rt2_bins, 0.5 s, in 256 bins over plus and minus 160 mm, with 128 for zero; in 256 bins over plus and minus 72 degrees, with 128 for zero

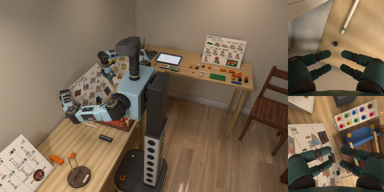R 393 -272 232, -6 -16 -98, -94 35 0, 17, tips 19 -17 109, 19 16 109, -19 16 109, -19 -16 109. L 561 76 52, 0 0 -100, -39 92 0, 20, tips 18 18 109, 19 -18 109, -19 -18 109, -19 18 109. Base. Camera -354 967 1212, 26 -73 -64, -94 -35 1

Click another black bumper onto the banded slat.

0 128 128 128 128 128 128 216 128 128 128 128 128 128 128 128 128 128 128 128 127 128 119 128 128 128 209 128 128 128 128 128 128 128 128 128 128 128 128 128 128 128
